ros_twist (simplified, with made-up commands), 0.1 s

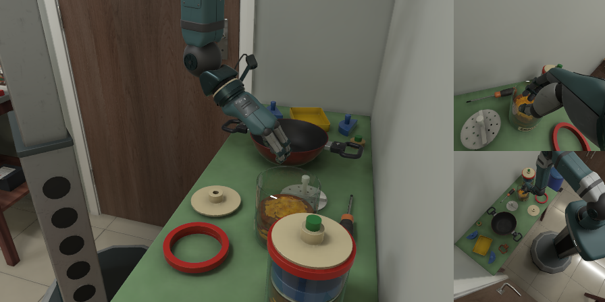R 291 -469 175, 46 -11 -88, -14 -99 5, 17, tips 15 31 125, 24 63 125, 6 62 126. Base. Camera -137 -974 531, 46 75 -48, 85 -52 0

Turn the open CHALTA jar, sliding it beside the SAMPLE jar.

twist: {linear: {x: -0.005, y: 0.002, z: -0.009}, angular: {x: 0.00, y: 0.00, z: 0.00}}
gripper: {position: 0.017}
thumb: {thumb_x: 0.000, thumb_y: 0.000, thumb_z: 0.000}
index: {index_x: 0.000, index_y: 0.000, index_z: 0.000}
middle: {middle_x: 0.000, middle_y: 0.000, middle_z: 0.000}
cmd_vel: {linear: {x: 0.000, y: 0.000}, angular: {z: 0.00}}
